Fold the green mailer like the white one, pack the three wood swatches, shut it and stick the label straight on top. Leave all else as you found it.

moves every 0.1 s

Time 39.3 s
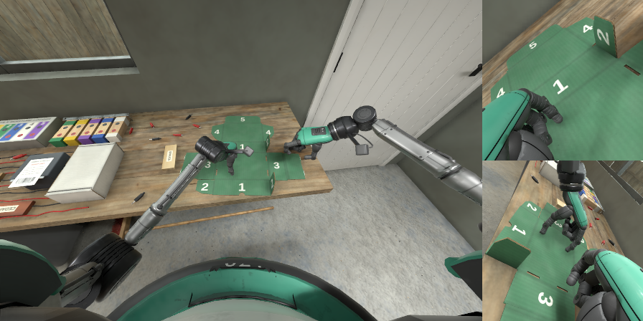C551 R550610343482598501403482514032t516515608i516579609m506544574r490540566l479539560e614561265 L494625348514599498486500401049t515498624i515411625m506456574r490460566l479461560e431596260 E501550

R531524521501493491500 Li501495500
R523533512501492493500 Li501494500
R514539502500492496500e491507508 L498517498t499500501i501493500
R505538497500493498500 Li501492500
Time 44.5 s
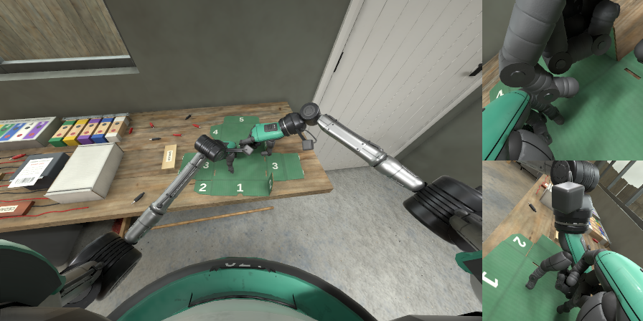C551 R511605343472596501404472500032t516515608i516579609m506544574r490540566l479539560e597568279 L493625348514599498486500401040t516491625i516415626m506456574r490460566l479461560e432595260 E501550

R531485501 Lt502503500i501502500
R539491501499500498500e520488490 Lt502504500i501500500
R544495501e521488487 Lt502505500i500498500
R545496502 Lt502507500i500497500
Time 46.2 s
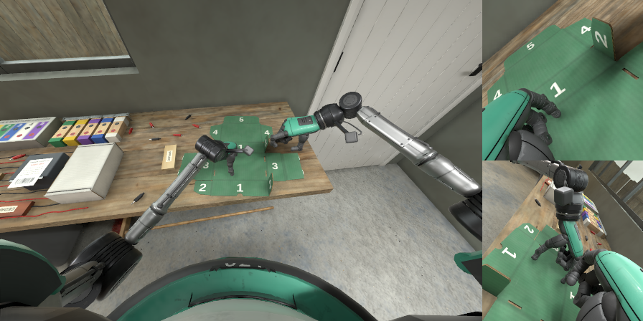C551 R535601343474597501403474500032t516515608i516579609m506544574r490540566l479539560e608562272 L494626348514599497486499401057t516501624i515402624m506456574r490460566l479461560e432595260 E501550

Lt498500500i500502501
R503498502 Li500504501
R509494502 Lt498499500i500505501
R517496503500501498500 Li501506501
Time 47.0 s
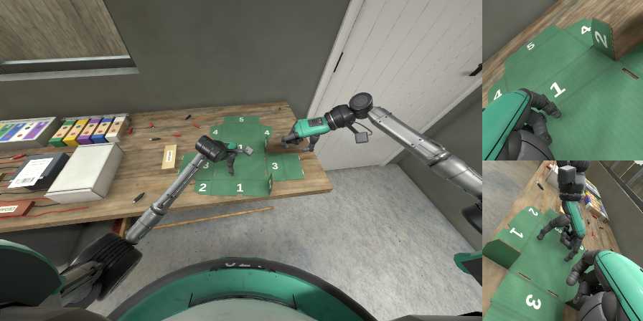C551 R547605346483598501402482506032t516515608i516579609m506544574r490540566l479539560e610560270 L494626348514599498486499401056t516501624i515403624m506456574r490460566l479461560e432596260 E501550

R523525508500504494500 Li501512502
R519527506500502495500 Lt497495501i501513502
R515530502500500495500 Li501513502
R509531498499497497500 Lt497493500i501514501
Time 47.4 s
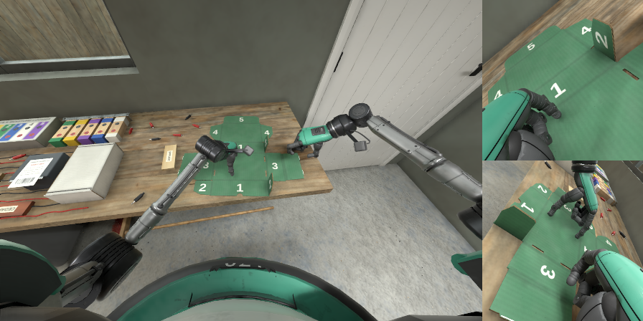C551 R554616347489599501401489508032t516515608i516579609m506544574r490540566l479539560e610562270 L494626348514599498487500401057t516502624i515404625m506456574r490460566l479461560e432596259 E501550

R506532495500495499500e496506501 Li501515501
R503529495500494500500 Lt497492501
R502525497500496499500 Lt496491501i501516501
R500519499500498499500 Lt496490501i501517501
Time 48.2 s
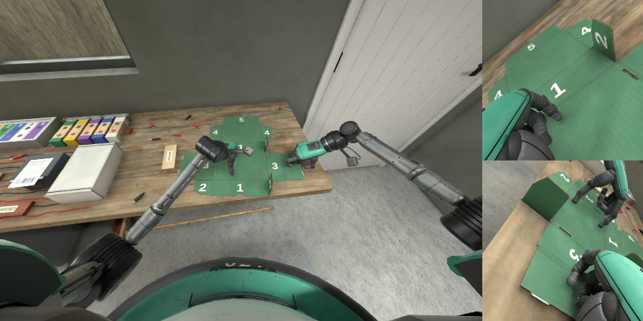C551 R556631345490599501401490501031t515515607i516579609m506544574r490540566l479539560e607566270 L494626348514599498487500401054t515501624i515408625m506456574r490460566l479461560e432596260 E501550

Lt497487500
Rt500499501
Lt497487500i501515501
R500505501 Li501514501
R499505501t500499502 Li501513501
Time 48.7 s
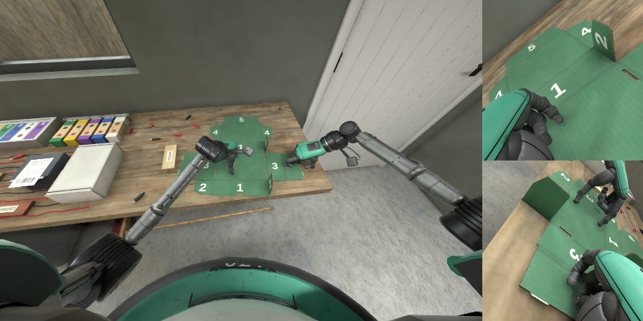C551 R556631345490600501400490501031t516515607i516579609m506544574r490540566l479539560e607566271 L494626348514599499486501401048t515497624i515411626m506456574r490460566l479461560e432596260 E501550

R494504502 Li501511501
R489503503 Lt498491501
R488503502t500499502 Lt498493501i501510500
R490504502 Li501509500
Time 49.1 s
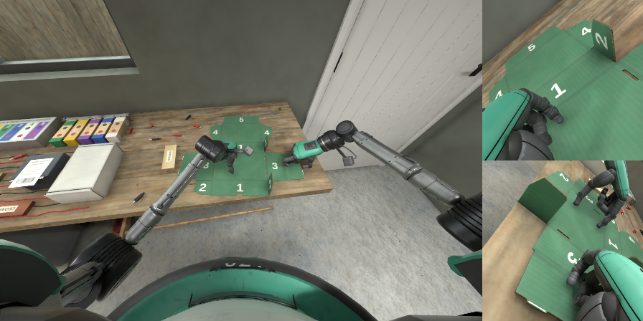C551 R553631346491600501400491501032t515514608i516579609m506544574r490540566l479539560e606566271 L494625348514599498486500401044t514494625i515412626m506456574r490460566l479461560e432596260 E501550

R491504501 Lt499496501i501508500
R492503501499500502500 Lt499497500i500507500
R495501501499499508500 Lt500498500i500506500
R497498501500499515500 Lt500499500
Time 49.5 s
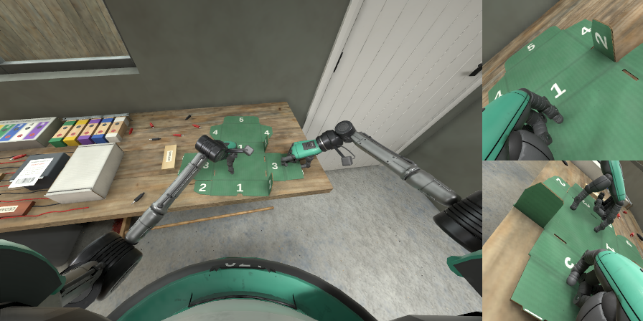C551 R551630346485599501401485501033t515513609i516579609m506544574r490540566l479539560e605567271 L494625348514599498486500401045t514494625i515412626m506456574r490460566l479461560e432596260 E501550

R499495501500500519500 Lt501500500i500505500
R499493502500500520500t501501500 Lt501501501i500504501
R499491502500500520500t501502499
R499489501500500520500 Lt502502501i500503501
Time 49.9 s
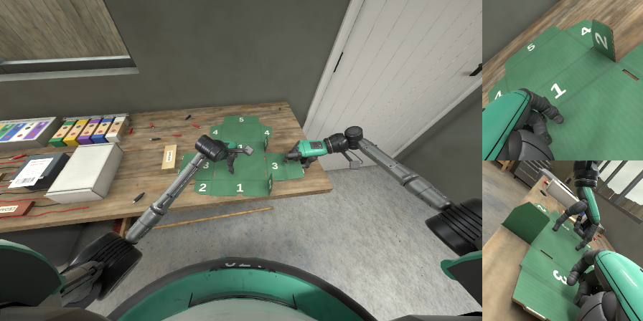C551 R550626345459591501409459501033t516514609i516579609m506544574r490540566l479539560e603571270 L494625348514599498486500401044t515494625i515412626m506456574r490460566l479461560e432595260 E501550

R501487501500500519500 Lt502503500i500502500
R499486502500500517500t500500499e496504502 Lt502504499i500501500
R495485502500500511500 Lt503505499i499500500
R491486502t499500499 Lt503506499i500499500
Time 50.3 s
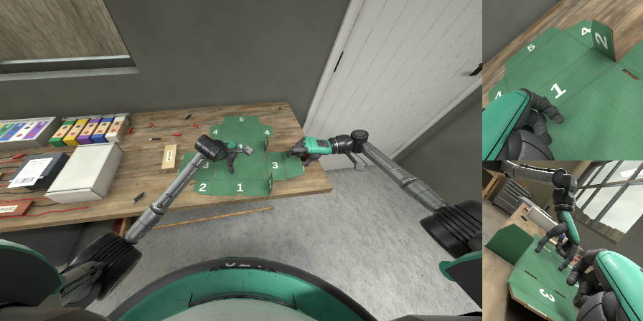C551 R548619345441581501419441501032t516514608i516579609m506544574r490540566l479539560e602572269 L494625348514599498486500401045t515494625i515412626m506456574r490460566l479461560e431595260 E501550

R489491502
R489496501500500499500t499501500 Lt502507500i499498500
R490496497499500493500 Lt502508500i499497500
R490493493499500487500 Li499496500
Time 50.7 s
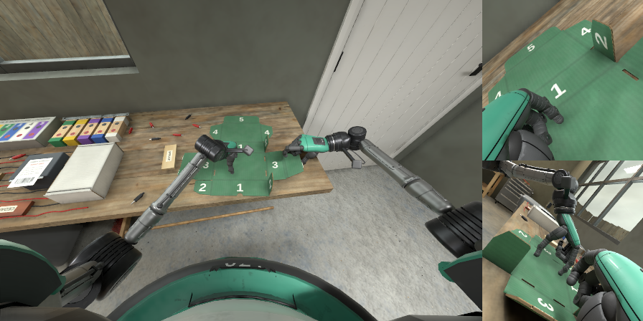C551 R544617344447585501415447501032t515514608i516579609m506544574r490540566l479539560e603572268 L494625348514599498486500401045t515495625i515413626m506456574r490460566l479461560e431595260 E501550

R484484494499500484500 Lt502509499i499495499
R476476498500500483500 Lt502510499i499494499
R467472502500500483500 Li499493499
R461474502499500484500 Lt502511499
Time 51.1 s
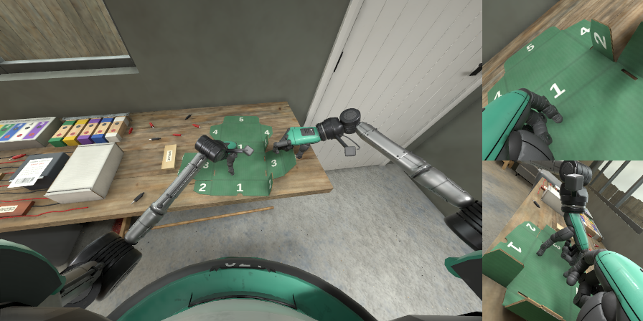C551 R535608343468595501405468501032t515514608i516579609m506544574r490540566l479539560e608566269 L494625348514599499486501401052t516501624i515411625m506456574r490460566l479461560e431595260 E501550

R456479502499500490500t501500500e491490520 Lt501507499i500493500
R455485503 Lt501505499
R455493503 Lt500502500i500494500
R457499503 Lt501500500
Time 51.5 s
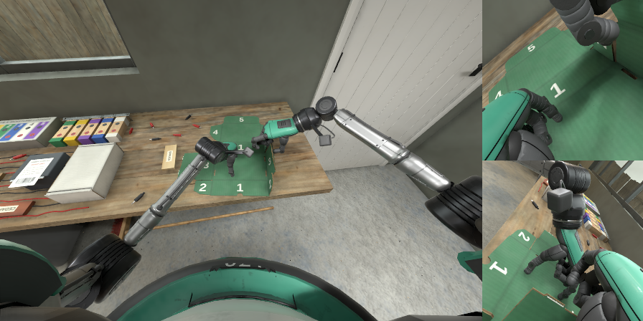C551 R517603343474597500403474501032t515514608i516579609m506544574r490540566l479539560e602564277 L494626348514599499486501401056t517504624i515409626m506456574r490460566l479461560e431596259 E501550

R465505503t501501500 Lt500499500
R474509504 Lt500498500
R482513503 Lt500497500i500494499
R487515503500500502500 Lt500496500
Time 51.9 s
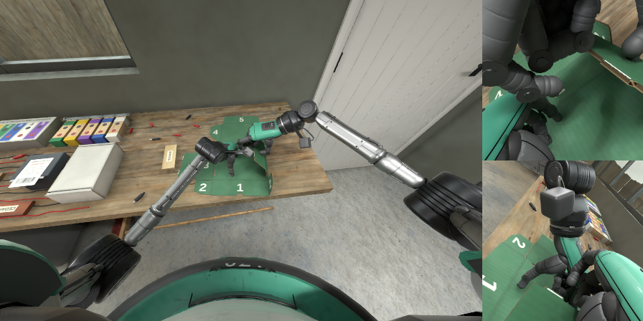C551 R507606343474597501403474501031t516515608i516579609m506544574r490540566l479539560e596567281 L494626348514599499486501401055t517503624i515408625m506456574r490460566l479461560e431596259 E501550

R491516503500500504500 Lt500496500
R495515503500500504500t500499501 Lt499495501
R497510503500500503500 Lt499494501i501495500
R500503503
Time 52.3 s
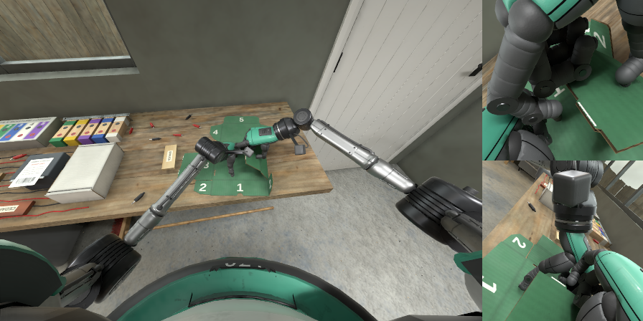C551 R505610343470595501405470500032t516515608i516579609m506544574r490540566l479539560e594570280 L494626348514599499486501401055t517503624i515408625m506456574r490460566l479461560e431596259 E501550

R506492503499500499500 Lt499493501
R512483503499500497500 Lt499492501
R521481503500500496500 Lt498491501
R530486502500500497500e519486495 Li501495499
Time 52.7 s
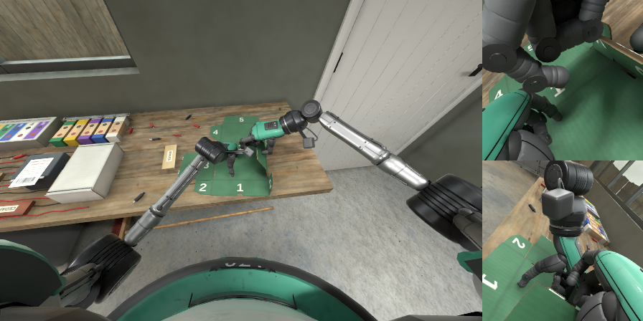C551 R511603343473596501404473500032t516514609i516579609m506544574r490540566l479539560e597567280 L494626347514599499486501401055t517502624i515408626m506456574r490460566l479461560e431596259 E501550

R539492502 Lt498490501
R545495503499500499500t500500499 Lt498489501
R544497502
R538496502 Lt497488501i501496500
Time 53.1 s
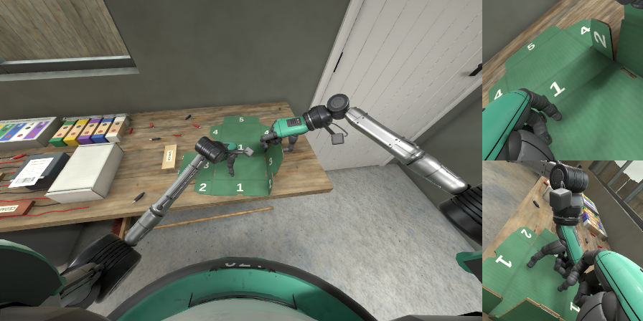C551 R529601343474597501403474501032t516514608i516579609m506544574r490540566l479539560e606563275 L494626347514599498486500401055t517502624i515407625m506456574r490460566l479461560e431596259 E501550

R523498502 Lt497487501
R509500504 Li501497500
Lt497486501
hold
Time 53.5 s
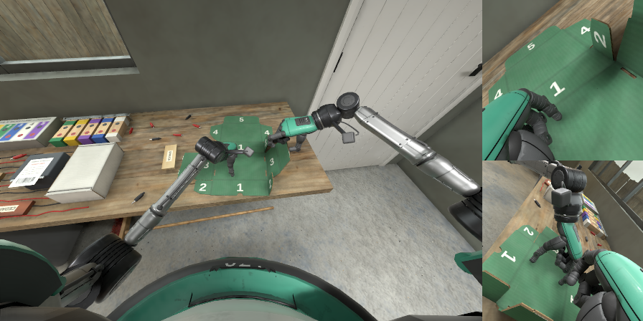C551 R533600343474597501403474501032t516514608i516579609m506544574r490540566l479539560e608562273 L494626347514599498487500401054t517501624i515407625m506456574r490460566l479461560e431596259 E501550

Lt497485501i501498500
hold
R500500503t499498504i500503504 L498514501t496484500
R499488504t499493511i499508513 L498503501i501499500
R497477506500502499500t499490515i499512516 L498487501
R487477516501506494500 L499466502i500501500
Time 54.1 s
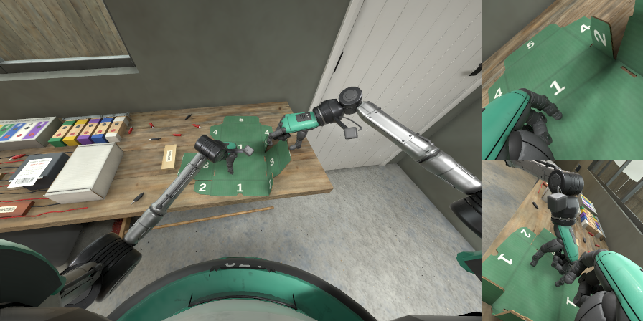C552 R532595343475597501403475502043t515508618i514589622m506544574r490540566l479539560e608560272 L493624346513599496487498401041t513488624i516406625m506456574r490460566l479461560e431595259 E501550

R476485523502511490500t501496506i501503504 L499448501t501506500
R468493528503513487500t502497502 L493450504501506500500t502511500i499502500
R468501529503514486500e476490529 L486463510502511500500t502511500
R471515527502513488500 L478483516503516501500
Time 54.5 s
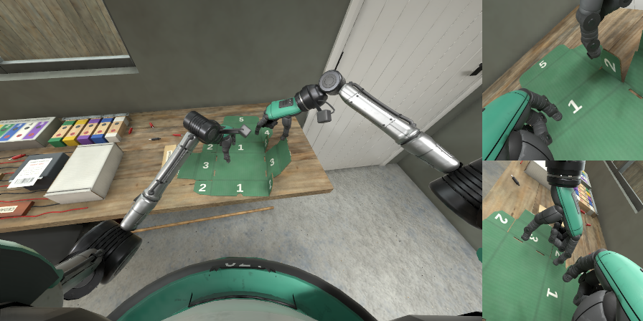C551 R522592354492599507402491517050t517502625i515592626m506544574r490540566l479539560e600557283 L491606348513599497479500402048t514495624i515408625m506456574r490460566l479461560e430592266 E501550

R476530523501511490500t499499500 L475498518504519501500
R482545516500508493500t498500500 L473505519504520501500
R487554510500506496500 L474505519504520501500t500501500
R491558506500504497500 L474505519505519501500
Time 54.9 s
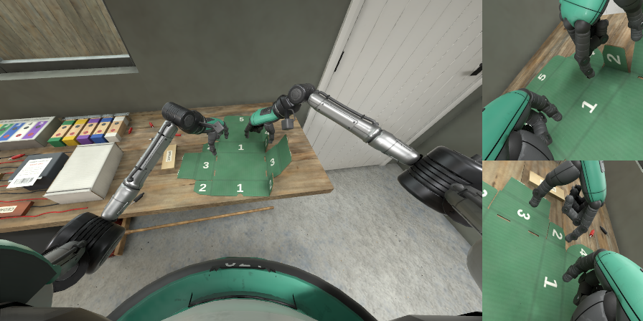C552 R514607360503600507404501529051t515502625i515592626m506544574r490540566l479539560e591560288 L481606356510599499454504412050t515498624i515408625m506456574r490460566l479461560e421588268 E501550

R493557505500503497500 L474505518505519501500
R496547503500502498500 L473505518505520501500
R498536501 L473506519505520501500
R500525500501501500500 L473509520505520501500
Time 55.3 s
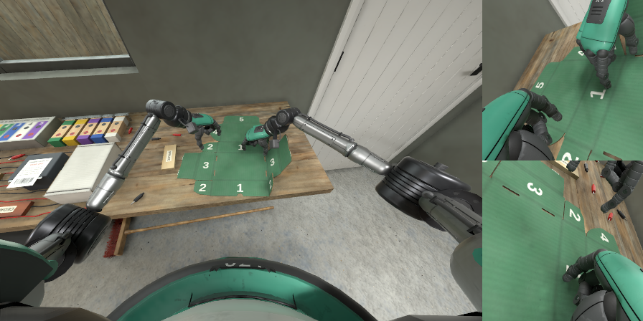C552 R512625362506600507405503532050t515502625i515591626m506544574r490540566l479539560e585566288 L470608363509600503431508428051t515498624i515408625m506456574r490460566l479461560e416583271 E501550

R501519499e497503499 L475515520504518501500
R503520499i499503500 L480531522503513501500
Ri500504500 L488545522501507500500
L494546517
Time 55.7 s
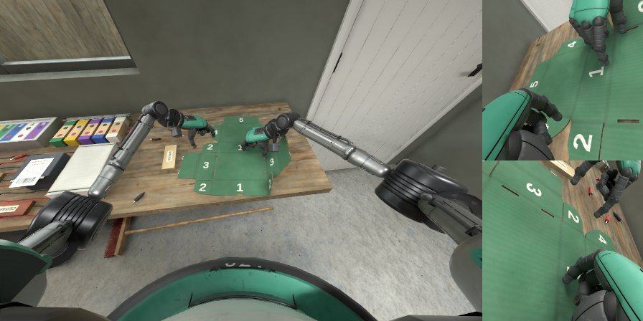C551 R511626364502600509405499532049t515502624i515589625m506544574r490540566l479539560e585567289 L462617372509599506419511442051t515498624i515408625m506456574r490460566l479461560e417580278 E501550

Ri500505500 L497536510
Ri501506500 L499525505
Ri500507499 L499521502
L498522501
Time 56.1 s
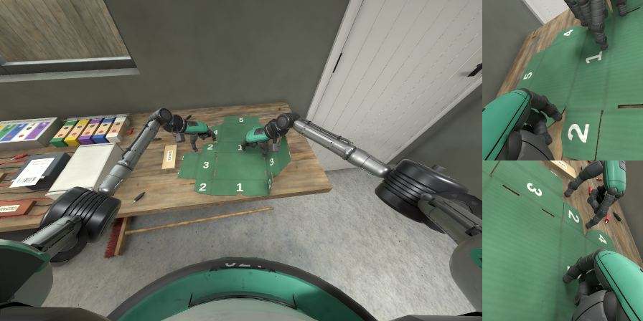C551 R511626364503600510405499532049t514503624i514590625m506544574r490540566l479539560e584567290 L461626376508599506419510443053t516500624i515408625m506456574r490460566l479461560e420580281 E501550

Ri501506500 Lt498497500
Lt498496501
Rt501498500i502506500
Ri502507499 Lt497496501
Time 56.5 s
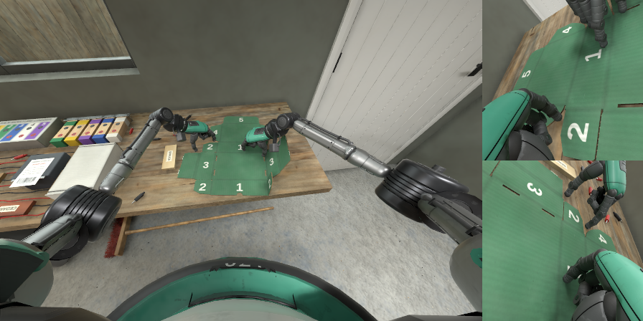C551 R511626364503599510405499532049t515503625i514590626m506544574r490540566l479539560e584567289 L461626376506600505419508443053t516500624i515408625m506456574r490460566l479461560e420579282 E501550

Lt497495501
hold
Rt501497500
Lt496494501
Ri502507500
hold
Rt501496499i502508500 Lt495493500
hold
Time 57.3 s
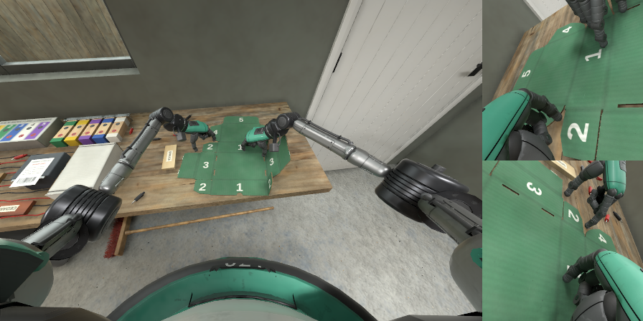C551 R511626364503599510405499532049t515503625i515591626m506544574r490540566l479539560e584567289 L461626376506600505419508442053t516500624i515408625m506456574r490460566l479461560e420579282 E501550

L498520501
Ri502508499 L505513505t495493501
Rt500496500 L512504509501502497500t495492501
Rt500496500 L515501510
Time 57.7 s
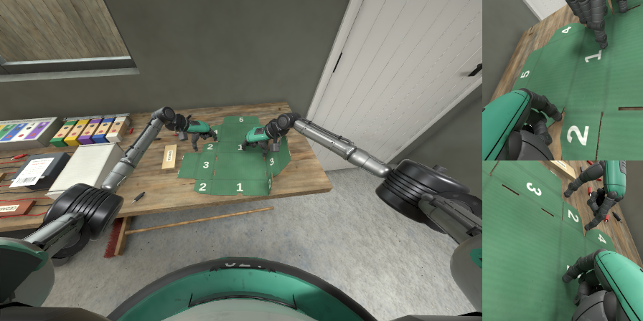C551 R512626364502599510405499532050t516502624i515590626m506544574r490540566l479539560e585567289 L463626376506600504418507443054t513502624i515408625m506456574r490460566l479461560e422579283 E501550

L512501507502501497500t498489501
Ri501511498 L508502503
L504502502501500498500t501497500
Rt498497500i500512498 L502499502503500493500t503499500
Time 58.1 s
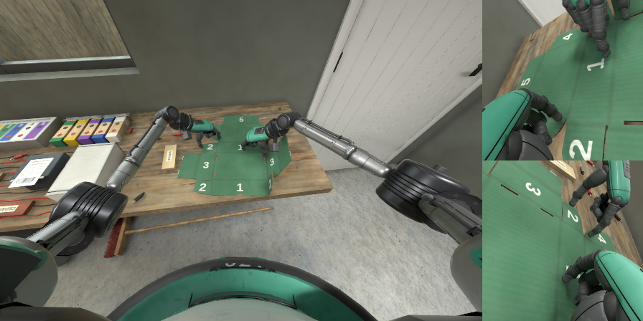C551 R511626363502600509405499532050t516501624i516590626m506544574r490540566l479539560e585567288 L467625377508600506418510444046t510494625i515408625m506456574r490460566l479461560e424579282 E501550

L499495501505500486500t504499500
Rt498498499 L496493500507501482500t505501500
Ri500508499 L495491500507501481500t505501500
Rt499502500i500498500 L495490500507502481500t505502500
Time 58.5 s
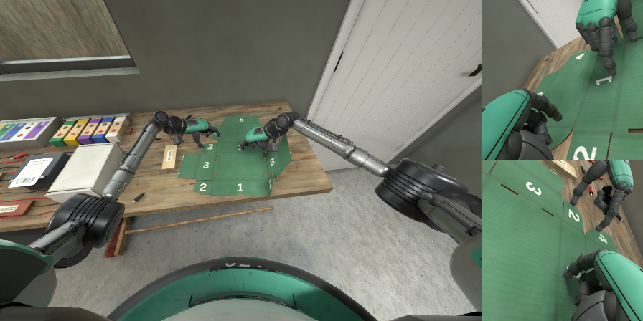C551 R511626363503600509405500532055t515500624i515596625m506544574r490540566l479539560e585567288 L467622376529595514422532446048t513495624i515408625m506456574r490460566l479461560e422583277 E501550

Rt500509501i500489501m500500498r500500498l500500498 L496490500507502480500
Rt500510501i500488501m500500497r500500497l500500497 L496490500506503481500t501502500
Rt500508501i500490502m500500497 L498488500506503482500t499502500
Rt500507501i500492502m500500497r500500497l500500497 L503486500504502488500
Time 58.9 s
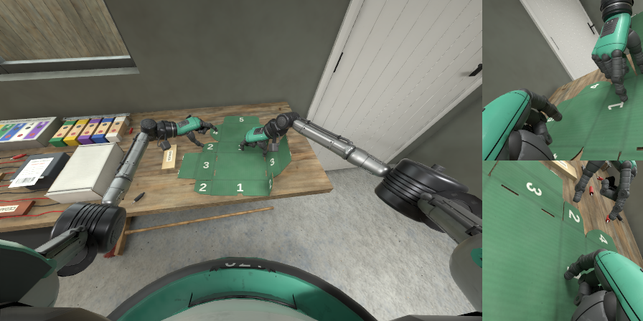C551 R511626363503600509405500532055t515499624i515595624m506544571r490540564l479539557e585567288 L466616375553582522432557454050t516497624i515408625m506456574r490460566l479461560e424585275 E501550

Rt500506501m500500497l500501498 L507488501502501495500
Rr500501498 L510491502
Rt501509501i501489501 L511497503
Rt501514501i501485501m500500498r500501498l500501499 L513502504497499506500
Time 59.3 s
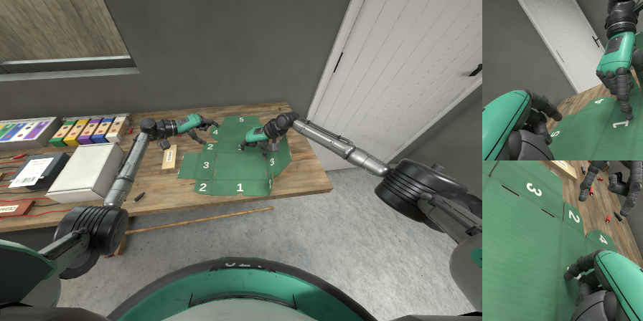C551 R511626363503600509405500532054t515500624i514595625m506544569r490541561l478540555e585567289 L470611375557579523434561456050t516498625i515408625m506456574r490460566l479461560e425586274 E501550

Rt501518500i502481501m500500497r500500497l500501498 L515504505494498513500
Rt501517500r500500497 L519501506493497517500
Rt500515500i501484501m500500497r500501497l500501498 L523498506493497518500
Rt500512501i501485501l500501498 L527499505493497519500
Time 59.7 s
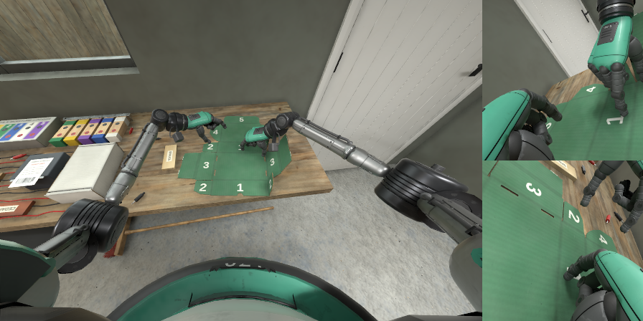C551 R511626363503600509405500532052t515502624i515594625m506544565r490541558l478541553e585567289 L476612376539590517425542449050t516498625i515408625m506456574r490460566l479461560e424584277 E501550

Rt501509501i501488501m500501498 L529502505492498519500
Rt501507501i501490501r500501499 L524505505493496514500
Rm500500501r500500501l501499501 L516505506495493508500
Rt500508500i500489501 L511506506496490505500
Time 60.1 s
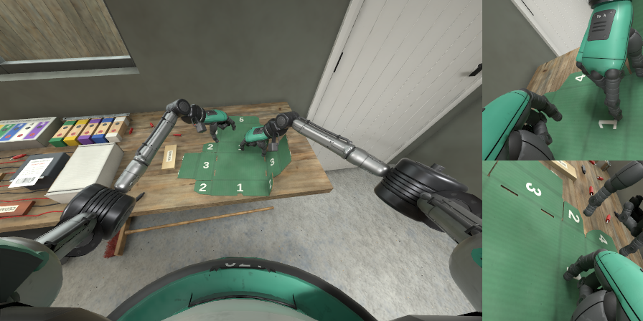C551 R511626363503600509405500532052t515502625i515594625m506545564r490542557l478542552e584567289 L484612376520597511421523443050t516498625i515408625m506456574r490460566l479461560e428580282 E501550

Rt500509500i500488501 L509506506497490504500
Ri501488501m500501500r499501499 L509507506497490504500
Rt501508500i501489501l500500499 L508509505498489504500
Rt501506501i501491501r499500500l501500500 L507509505498489504500
